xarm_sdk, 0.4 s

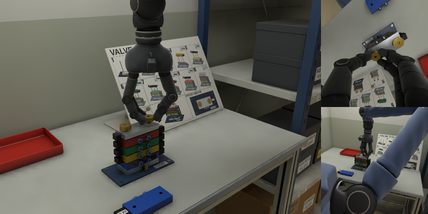R 628 -180 141, 0 0 -100, 72 69 0, 16, tips 0 -20 177, 15 19 178, -15 18 178. Base. Camera 152 331 427, 61 -71 -36, -76 -65 0
arm.set_servo_cartesian([628.5, -179.8, 140.6, 180.0, -0.1, 133.8])
arm.set_gripper_position(88)
arm.move_thumb(0.0, -19.8, 176.9)
arm.move_index(15.2, 19.1, 177.9)
arm.move_middle(-15.2, 17.9, 178.1)
base.move(0.0, 0.0, 0.0)

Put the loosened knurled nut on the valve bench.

arm.set_servo_cartesian([630.3, -180.3, 140.8, 179.7, 0.4, 175.9])
arm.set_gripper_position(0)
arm.move_thumb(0.0, 3.3, 166.6)
arm.move_index(15.2, 2.8, 171.6)
arm.move_middle(-15.2, 1.6, 171.8)
base.move(0.0, -0.1, 0.0)
